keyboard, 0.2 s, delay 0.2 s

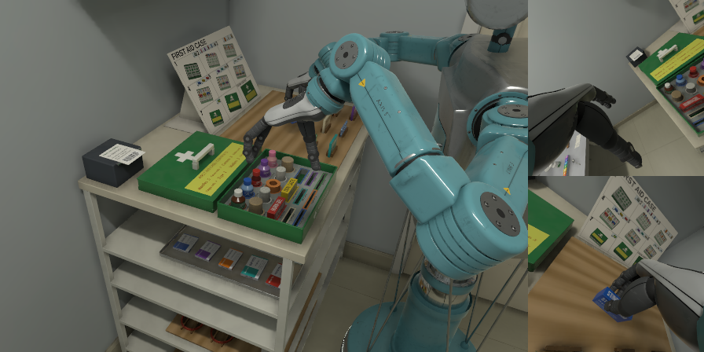R 129 563 1254, -1 100 1, -71 -1 70, 15, tips 14 33 125, 22 64 126, 4 63 125. L 52 387 644, 0 100 0, 97 0 -26, 96, tips 15 12 123, 21 -106 124, 4 -106 125. Base. Camera 680, 2 55 83, 100 -4 0

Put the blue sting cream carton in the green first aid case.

R> a1 s48 q4 x15
